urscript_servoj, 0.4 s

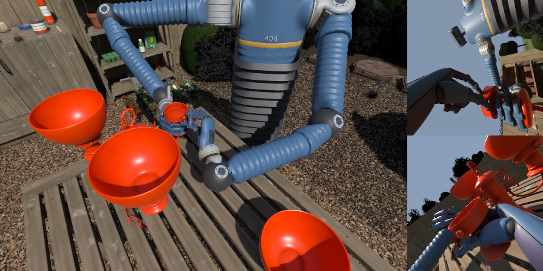R joints 107 83 -141 130 108 37 52, 568 -305 156, 42 91 -1, 91 -42 1, 28, tips 14 4 145, 22 51 142, 6 43 138, -11 56 139. L joints 62 -1 -62 63 159 -96 -134, 598 -299 205, -54 -84 -7, 66 -37 -66, 9, tips 23 -22 145, 23 -62 142, 5 -31 67, -8 -29 61. Torso joints 322. Camera 1111 -133 651, -70 -14 -70, -17 99 -3
servoj([1.8738, 1.4559, -2.4618, 2.2754, 1.8819, 0.6484, 0.9113]) # right
rq_move(194) # right
set_thumb([0.014, 0.004, 0.145]) # right
set_index([0.022, 0.051, 0.142]) # right
set_middle([0.006, 0.043, 0.138]) # right
set_ring([-0.011, 0.056, 0.139]) # right
servoj([1.0748, -0.0177, -1.0809, 1.0996, 2.7800, -1.6702, -2.3306]) # left
rq_move(235) # left
set_thumb([0.023, -0.022, 0.145]) # left
set_index([0.023, -0.062, 0.142]) # left
set_middle([0.005, -0.031, 0.067]) # left
set_ring([-0.008, -0.029, 0.061]) # left
set_torso([0.322])

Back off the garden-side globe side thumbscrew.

servoj([1.8757, 1.4578, -2.4610, 2.2759, 1.8835, 0.6407, 0.9199]) # right
rq_move(228) # right
set_thumb([0.016, 0.015, 0.147]) # right
set_index([0.021, 0.040, 0.138]) # right
set_ring([-0.011, 0.053, 0.138]) # right
servoj([1.1250, -0.0171, -1.0689, 1.1316, 2.5258, -1.8059, -2.9023]) # left
rq_move(236) # left
set_index([0.022, -0.062, 0.143]) # left
set_middle([0.005, -0.030, 0.068]) # left
